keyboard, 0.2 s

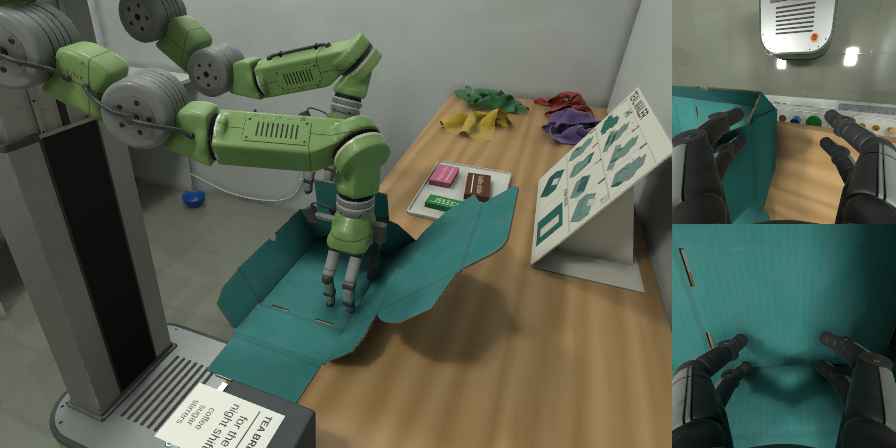R 37 499 635, 0 100 0, 41 0 91, 80, tips 18 -48 147, 18 48 147, -18 46 146, -18 -48 147. L -10 417 853, -21 95 -23, 36 30 88, 89, tips 19 53 146, 18 -52 146, -18 -53 147, -18 53 147. Base. Camera 1317, 1 51 86, 100 -2 0

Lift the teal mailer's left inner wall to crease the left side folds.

R> x3 L> d3 r5 w7
